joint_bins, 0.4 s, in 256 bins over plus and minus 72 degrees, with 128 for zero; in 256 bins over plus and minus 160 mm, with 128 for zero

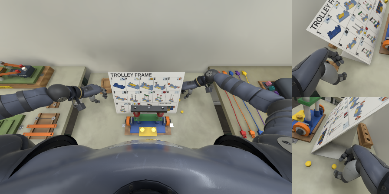R joints 45 55 -71 82 111 -59 -64, 442 -257 52, -26 6 -96, 24 97 0, 19, tips 15 23 124, 15 70 125, 6 43 74, -10 40 66, -21 39 60. L joints 62 84 -96 128 54 -30 17, 380 270 143, -1 0 -100, -76 65 0, 28, tips 15 -26 124, 24 -69 126, 7 -68 125, -10 -40 66, -21 -39 60. Torso joints 719. Base. Head 0 63. Camera 114 0 690, 45 0 -89, 0 -100 0

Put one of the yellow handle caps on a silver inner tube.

128 128 128 128 128 129 129 51 128 128 128 128 128 128 128 128 128 128 128 128 128 128 128 128 128 128 128 128 128 128 74 128 128 128 128 128 128 128 128 128 128 128 128 128 128 128 128 128 128 128 128 128
